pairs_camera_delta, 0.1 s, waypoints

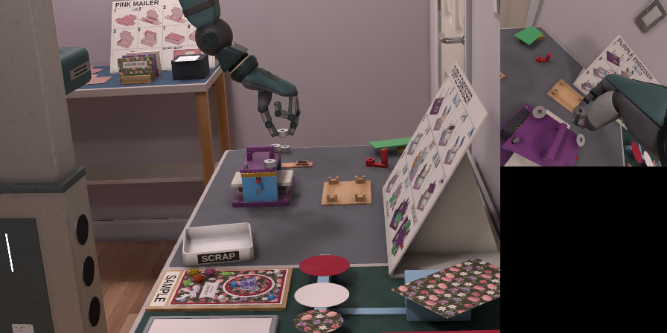R 67 -76 1719, 13 95 29, 98 -7 -19, 10, tips 14 29 124, 15 63 126, 6 45 63. Base. Camera 591, -8 -95 -30

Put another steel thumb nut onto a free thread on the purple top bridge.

position x=-53 y=-12 z=+52 rotation rx=+0.2 ry=-2.0 rz=-0.4 grip=-10 thumb thumb_x=+1 thumb_y=+9 thumb_z=-2 index index_x=+1 index_y=-9 index_z=-2 middle middle_x=+0 middle_y=+0 middle_z=+0 | base forward=+0 left=+0 turn_left=+0.0
